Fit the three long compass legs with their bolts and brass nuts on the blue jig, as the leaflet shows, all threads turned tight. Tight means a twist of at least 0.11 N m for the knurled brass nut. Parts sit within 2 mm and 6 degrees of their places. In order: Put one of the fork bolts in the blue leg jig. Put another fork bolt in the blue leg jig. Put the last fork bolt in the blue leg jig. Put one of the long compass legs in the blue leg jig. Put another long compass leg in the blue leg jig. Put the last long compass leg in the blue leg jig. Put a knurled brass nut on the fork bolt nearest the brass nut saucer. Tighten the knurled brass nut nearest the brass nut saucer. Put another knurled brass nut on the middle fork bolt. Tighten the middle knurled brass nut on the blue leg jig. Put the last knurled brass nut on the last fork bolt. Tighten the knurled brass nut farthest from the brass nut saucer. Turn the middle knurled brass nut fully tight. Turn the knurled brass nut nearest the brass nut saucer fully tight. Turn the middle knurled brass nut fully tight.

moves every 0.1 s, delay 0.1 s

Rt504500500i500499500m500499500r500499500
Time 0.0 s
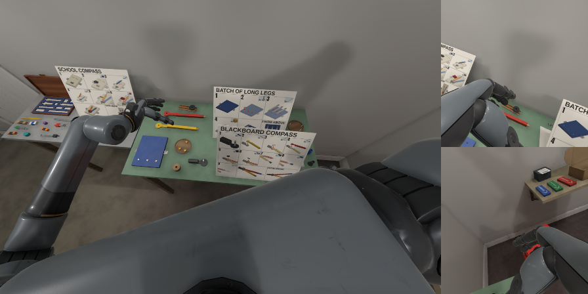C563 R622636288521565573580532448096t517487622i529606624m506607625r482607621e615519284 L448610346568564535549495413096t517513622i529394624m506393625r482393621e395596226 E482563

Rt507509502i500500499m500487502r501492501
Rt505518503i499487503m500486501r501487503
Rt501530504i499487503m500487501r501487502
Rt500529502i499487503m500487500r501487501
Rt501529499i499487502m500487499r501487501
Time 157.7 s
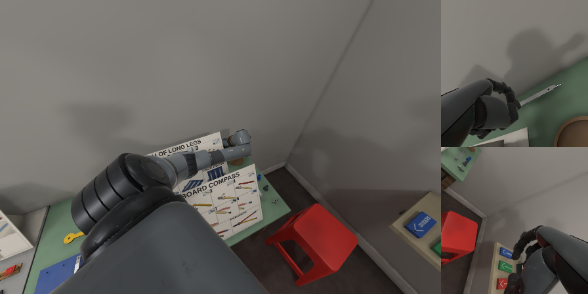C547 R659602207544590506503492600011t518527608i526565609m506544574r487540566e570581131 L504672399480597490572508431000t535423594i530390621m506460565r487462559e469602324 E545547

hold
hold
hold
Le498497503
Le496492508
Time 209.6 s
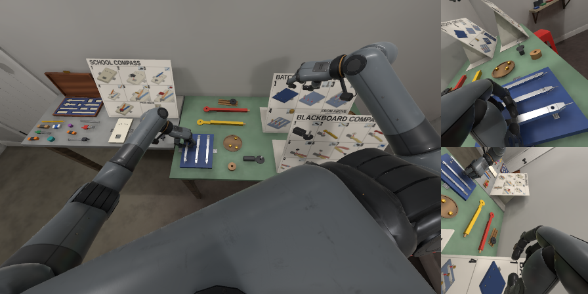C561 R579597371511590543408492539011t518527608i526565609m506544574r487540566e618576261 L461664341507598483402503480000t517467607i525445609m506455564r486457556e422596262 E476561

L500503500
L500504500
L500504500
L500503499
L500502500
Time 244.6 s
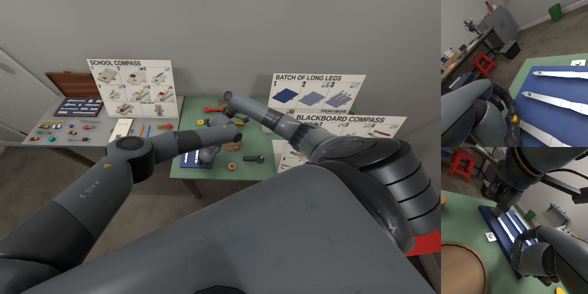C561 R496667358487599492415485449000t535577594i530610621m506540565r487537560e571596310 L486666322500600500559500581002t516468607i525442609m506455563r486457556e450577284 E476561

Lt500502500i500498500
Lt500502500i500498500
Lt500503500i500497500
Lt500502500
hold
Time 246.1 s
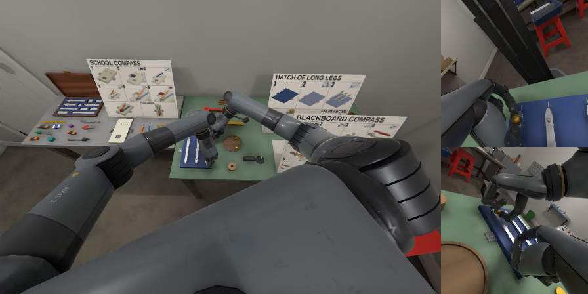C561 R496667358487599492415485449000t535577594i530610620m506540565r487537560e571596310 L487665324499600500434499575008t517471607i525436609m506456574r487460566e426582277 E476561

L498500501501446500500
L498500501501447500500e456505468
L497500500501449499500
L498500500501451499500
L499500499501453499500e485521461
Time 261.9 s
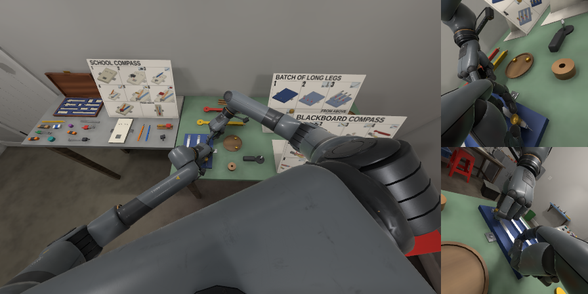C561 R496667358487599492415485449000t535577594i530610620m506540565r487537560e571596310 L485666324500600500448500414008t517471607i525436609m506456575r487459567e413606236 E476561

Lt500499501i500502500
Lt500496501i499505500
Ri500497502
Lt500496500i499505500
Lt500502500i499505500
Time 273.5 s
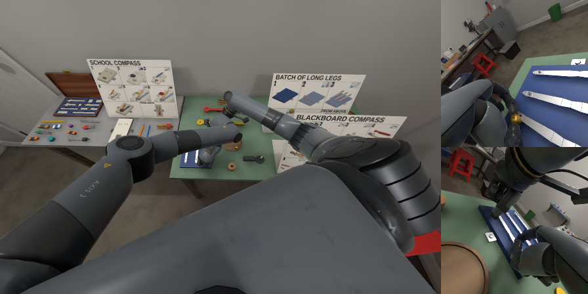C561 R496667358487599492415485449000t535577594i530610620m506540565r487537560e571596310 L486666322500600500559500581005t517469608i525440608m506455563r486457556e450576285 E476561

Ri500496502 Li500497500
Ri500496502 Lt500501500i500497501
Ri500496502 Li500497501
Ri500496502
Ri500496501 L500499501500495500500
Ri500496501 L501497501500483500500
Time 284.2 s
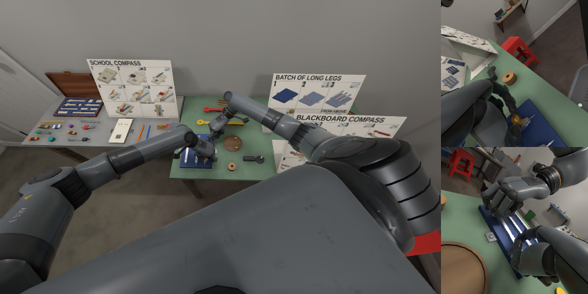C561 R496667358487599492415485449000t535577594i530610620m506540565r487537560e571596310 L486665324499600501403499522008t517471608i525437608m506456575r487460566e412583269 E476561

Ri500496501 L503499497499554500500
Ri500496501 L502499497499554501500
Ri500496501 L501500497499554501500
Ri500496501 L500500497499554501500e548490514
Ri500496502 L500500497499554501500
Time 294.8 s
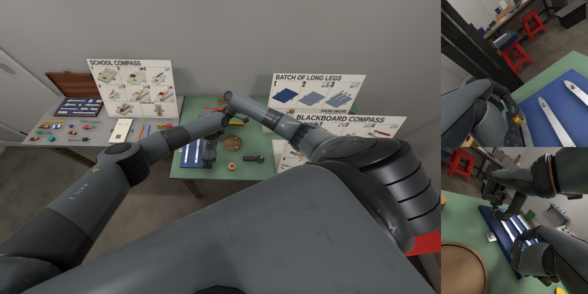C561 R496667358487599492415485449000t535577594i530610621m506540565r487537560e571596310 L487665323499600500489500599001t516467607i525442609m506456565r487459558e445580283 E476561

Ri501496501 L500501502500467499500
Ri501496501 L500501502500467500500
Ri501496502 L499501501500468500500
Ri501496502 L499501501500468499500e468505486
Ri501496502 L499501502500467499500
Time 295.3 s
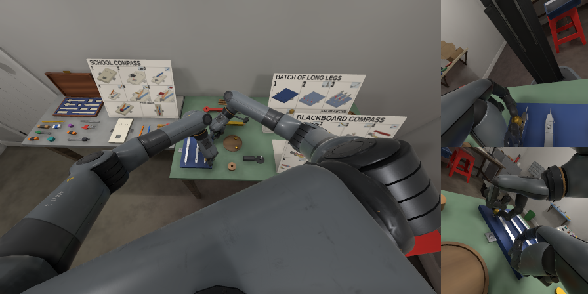C561 R496667358487599492415485449000t535577594i530610621m506540565r487537560e571596310 L487665323499600500434500575002t516467607i525443609m506455563r487458557e430583278 E476561

Ri501496501 L499501501500467500500
Ri501496501 L499501501501467500500
Ri501496501 L499501501501467500500
Ri501496502 L499501501500467499500
Ri501496502 L499501501500468499500e477504479
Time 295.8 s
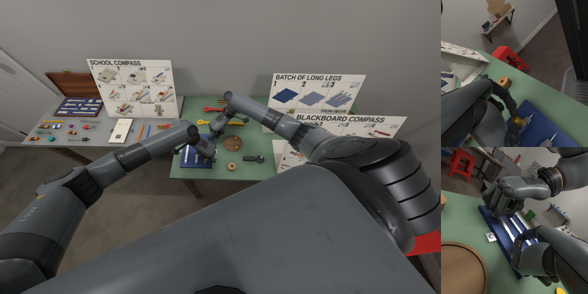C561 R496667358487599492415485449000t535577594i530610620m506540565r487537560e571596310 L487665324499600500403499523002t516467607i525443609m506455563r487458557e415586268 E476561

Ri501496502 L499501500501467500500
Ri501496501 L499501500501467500500
Ri501497501 L499501500500468500500
Ri501497501 L499501500500468500500
Ri501497501 L499501499501467500500
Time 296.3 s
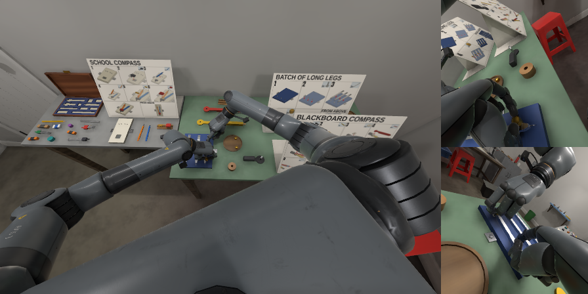C561 R496666358487599492415485449000t535577594i530610621m506540565r487537560e571596310 L486665324500600499407500463002t516467607i525443609m506455563r487458557e405590256 E476561

Ri501496501 L499501499501467500500
Ri501496501 L499501499501467501500
Ri501496501 L500502499501472501500
Ri501497502 L500502499500478501500
Ri501496502 L500502500500487501500
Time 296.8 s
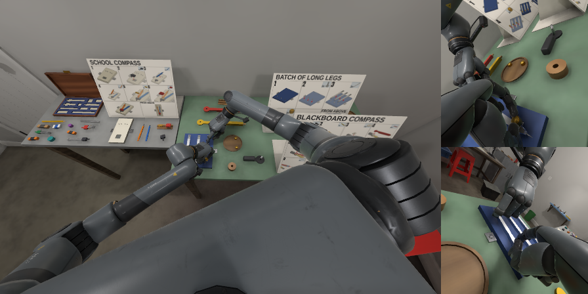C561 R496666358487599492415485449000t535577594i530610620m506540565r487537560e571596310 L485665324501600500444500417002t516467607i525443609m506455563r487458557e413606237 E476561

Ri501496502
Ri501496501
Ri501497501
Ri501497501 Lt503495498r500499500
Ri501497501 Lt501498499i500503499
Ri501496501 Lt500501500i500499500r500501500
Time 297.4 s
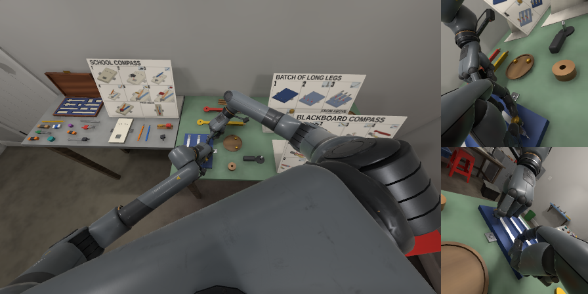C561 R496666358487599492415485449000t535577594i530610621m506540565r487537560e571596310 L485665325501600500448500415002t516468607i525443609m506455563r487458557e414607236 E476561

Ri501496501 Lt500501500r500501500
Ri501496501 L500501500t500502500i500498500
Ri501496502 Lt500502500i500497500
Ri501496502 Lt500504501i500496500
Ri501496502 Lt500503500
Ri501496501 Lt501500500i500497500m500501505r500501504
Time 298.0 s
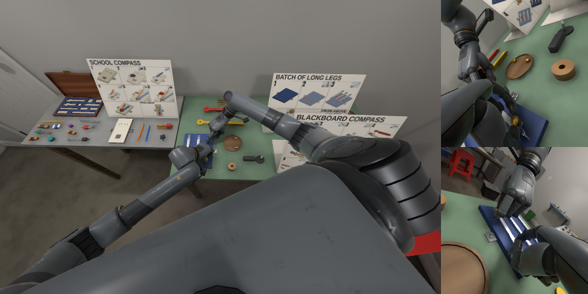C561 R496666358487599492415485449000t535577594i530610621m506540565r487537560e571596310 L485665324500600500448500415009t515472607i525439609m506455563r487458557e414607236 E476561

Ri501496501 L500499500500510500500m500502507r500501505
Ri501496501 L501498501500522500500m500501507r500501507
Ri501496502 L501498501500534500500t501499500m500500506r500500506
Ri501496502 L502499501499543500500m500499504r500500504e478458547
Ri501496502 L501500501499548500500m500499503r500500502
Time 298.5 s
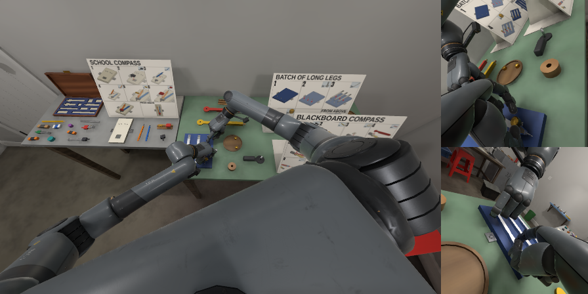C561 R496666358487599492415485449000t535577594i530610621m506540565r487537560e571596310 L486665324499600501420500440008t517471607i525436609m506457572r487460565e406595249 E476561

Ri501496501 L501500501499549499500r500500501e503464549
Ri501496501 L502499501499550499500m500500501
Ri501496501 L504498500498552499500
Ri501496501 L503498499498553499500
Ri501497501 L503498498499554499500
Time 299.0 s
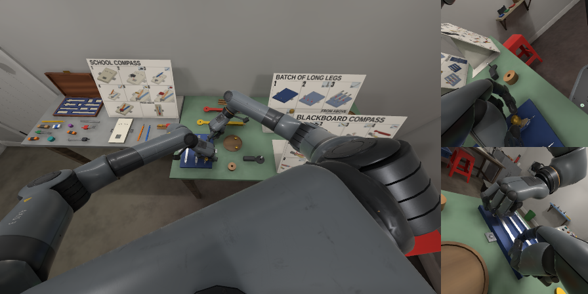C561 R496667358487599492415485449000t535577594i530610620m506540565r487537560e571596310 L486665324499600501404499528008t517471607i525436609m506456575r487460566e416583271 E476561

Ri501497502 L503499498499554500500
Ri501496502 L502499497499554500500
Ri501496502 L501499497499554500500
Ri501496501 L500500497499554501500e549489515
Ri501496501 L500500498500554501500
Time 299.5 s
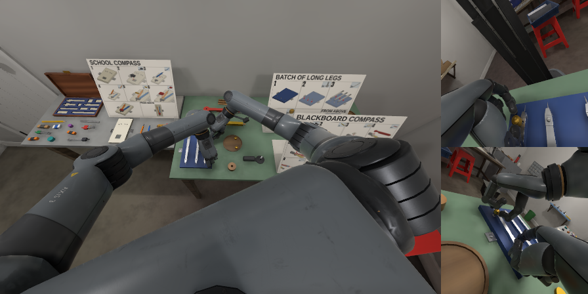C561 R496667358487599492415485449000t535577594i530610621m506540565r487537560e571596310 L487665323501600501462500593008t517471607i525436609m506456575r487460566e436580281 E476561

Ri501496501 L499500498500554501500
Ri501496501 L499500498500550501500
Ri501496502 L499500499500541501500e511494503
Ri501496502 L499500499500527501500
Ri501496502 L500501500500512501500
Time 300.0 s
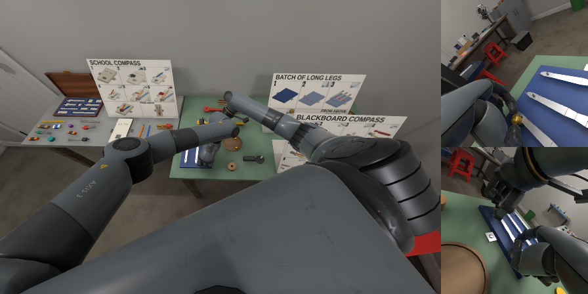C561 R496667358487599492415485449000t535577594i530610620m506540565r487537560e571596310 L486665322501600500550500587008t517471607i525436609m506456575r487460566e449577284 E476561

Ri501496501 L500501500
Ri501496501
Ri501496501 L500500500500500500500
Ri501496501 Lt500496501i499505500
Ri501496502
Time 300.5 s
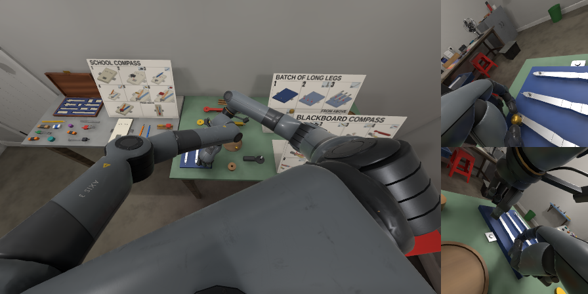C561 R496667358487599492415485449000t535577594i530610620m506540565r487537560e571596310 L486666322500600500559500581007t517470607i525437609m506456575r487460566e450576285 E476561

Ri501496502 L500500500i499505500
Ri501496502 Lt500502500i500501500
Ri501496501 Lt501500498i500502498m500500499
Ri501496501 Lt501496497i500504497m500500497r500500497
Ri501496501 Lt501494497i500506496
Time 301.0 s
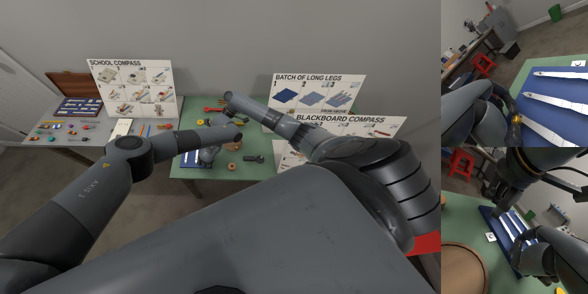C561 R496667358487599492415485449000t535577594i530610621m506540565r487537560e571596310 L486666322500600500559500581003t517468607i525441608m506456574r487460566e450576285 E476561

Ri501496501 Li500505497m500500497r500500497
Ri501496502 L500500500500497500500t501495499i500506498m500500497r500500497
Ri501496502 L500500500500490500500m500500497r500500497
Ri501496502 L501500501500481500500t501495499m500500497r500500497
Ri501496501 L501501501500473500500t501494498i499507497m500500497r500500497
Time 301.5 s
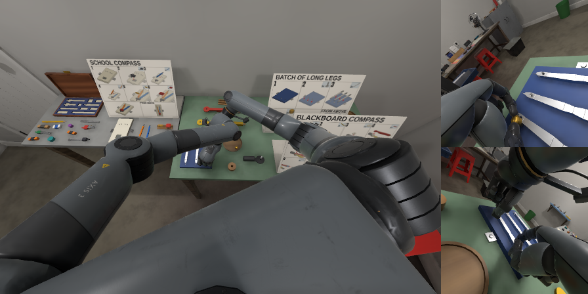C561 R496667358487599492415485449000t535577594i530610621m506540565r487537560e571596310 L486665322500600500546500589002t517467607i525442609m506456569r487460561e450577284 E476561

Ri501496501 L501501502500469500500m500500497
Ri501496501 L501501502500468500500m500500497r500499498e490502499
Ri501496501 L501501502500467499500
Ri501496501 L501501502500467499500m500499498r500499498
Ri501496502 L500501502500467500500
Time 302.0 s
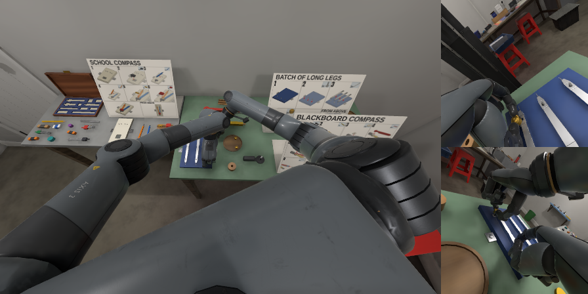C561 R496666358487599492415485449000t535577594i530610620m506540565r487537560e571596310 L487665322500600500494500600002t517467607i525442609m506456565r487459558e445578284 E476561

Ri500495502 L500501502500467500500e474503494
Ri501496502 L500501502500467499500
Ri501496502 L500501502500468499500
Ri501496502 L499501502500468500500
Ri501496501 L499501502500467500500
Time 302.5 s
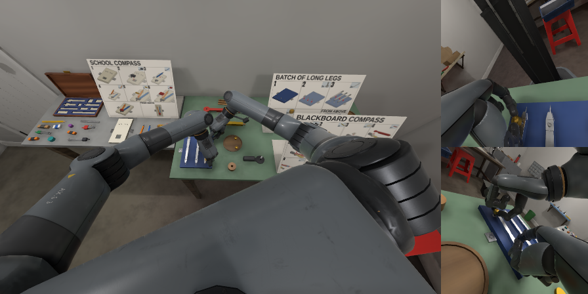C561 R496667358487599492415485449000t535577594i530610621m506540565r487537560e571596310 L487665323500600500438500578002t517467607i525442609m506455564r487458556e431581280 E476561

Ri501497501 L499501501500467499500e468504484
Ri501496501 L499501501501467499500
Ri501496501 L499501501501468500500
Ri501496501 L499501501500467500500
Ri501496501 L499501501500467500500
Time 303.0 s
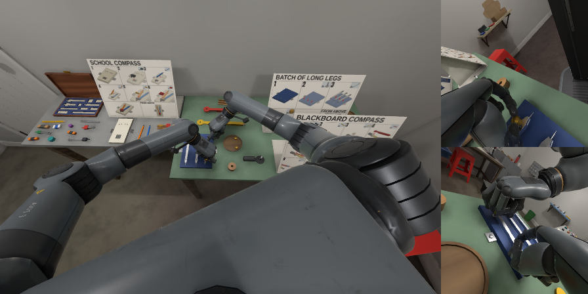C561 R496667358487599492415485449000t535577594i530610620m506540565r487537560e571596310 L487665324499600500402500522002t516468607i525443609m506455564r487458556e413584269 E476561

Ri501496502 L498501501500467500500
Ri501496502 L498501501500468500500
Ri501496502 L499501500501468500500
Ri501496501 L499501500501467500500
Ri501496501 L499501500501467500500
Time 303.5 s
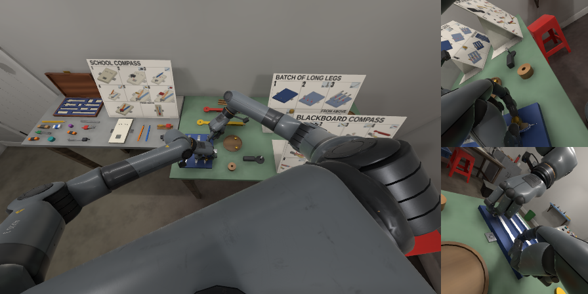C561 R496667358487599492415485449000t535577594i530610621m506540565r487537560e571596310 L486665324500600500408500462002t516468607i525443609m506455564r487458556e404589256 E476561

Ri501496501 L499501500500467500500
Ri501496501 L499501499500467500500
Ri501496502 L499501499501470501500
Ri501496502 L499501499501475501500
Ri501496502 L499501500500483501500
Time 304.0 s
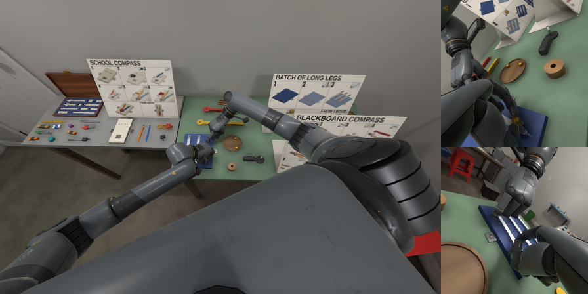C561 R496667358487599492415485449000t535577594i530610621m506540565r487537560e571596310 L485665324501600500442500418002t516468607i525443609m506455564r487458556e411604239 E476561

Ri501496501 L500501500500492501500
Ri501496501
Ri501496501
Ri501496502
Ri501496502 Lt502496499i500504498r500499500
Ri501496502 Lt500499500i500501500r500499500
Ri501496501 Lt500501500i500499500r500501500
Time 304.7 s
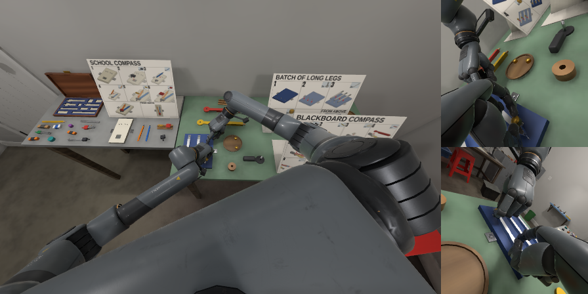C561 R496667358487599492415485449000t535577594i530610621m506540565r487537560e571596310 L485665324500600500448500415003t515468607i525443609m506455564r486458556e413606237 E476561

Ri501497501 Lt500502500i500498500r500501500
Ri501496501 Lt500503500i500497500
Ri501496501 Lt500503500i500497500
Ri501496501 Lt500504500i500497500
Ri501496501 Lt501501500i500496500m500501504r500501504
Ri501496502 L500500500500505500500m500500506r500501505
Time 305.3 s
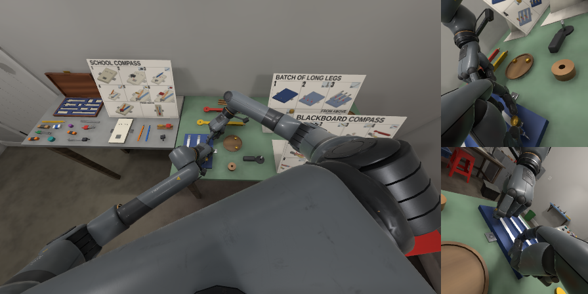C561 R496667358487599492415485449000t535577594i530610620m506540565r487537560e571596310 L485665324500600500448500415009t515473607i525438609m506455564r487459557e413606237 E476561

Ri501496502 L501499501500517500500t501499500m500500506r500500507
Ri501496502 L501498501500529500500t501499500m500500506r500500506
Ri501496501 L501499502499538499500m500501505
Ri501496501 L501500501499543499500r500500503
Ri501496501 L500499502499544500500e496457549
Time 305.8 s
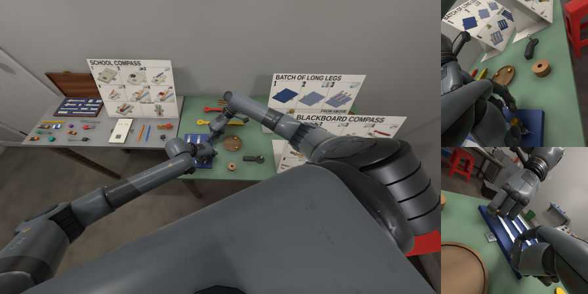C561 R496667358487599492415485449000t535577594i530610620m506540565r487537560e571596310 L486665324500600500411500455009t517472607i526436609m506456574r487459566e404590254 E476561

Ri501496502 L501499501499544500500r500500501
Ri501496502 L503499500499547499500
Ri501496502 L503498499499551499500
Ri501496501 L503498498499553499500m500500501
Ri501496501 L503499498498554500500
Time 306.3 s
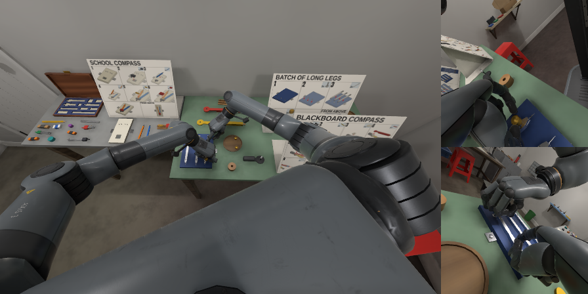C561 R496667358487599492415485449000t535577594i530610621m506540565r487537560e571596310 L487665324500600501409499541009t517471607i526436609m506456574r487459567e416581273 E476561

Ri501496501 L502500498498554500500
Ri501496501 L502499498499554500500
Ri501496502 L501499497500554501500
Ri501496502 L500500497500554501500e547491513
Ri501496502 L499500498499554501500
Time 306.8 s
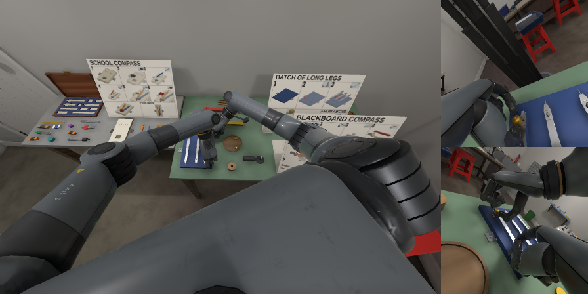C561 R496667358487599492415485449000t535577594i530610621m506540565r487537560e571596310 L487665322501600501485499599009t517471607i526436609m506456575r487459567e441578283 E476561

Ri501496502 L499500498499554501500
Ri501496501 L499500498500548501500
Ri501496501 L498501499500538501500
Ri501497501 L498501499500524501500
Ri501496501 L500500500500510500500
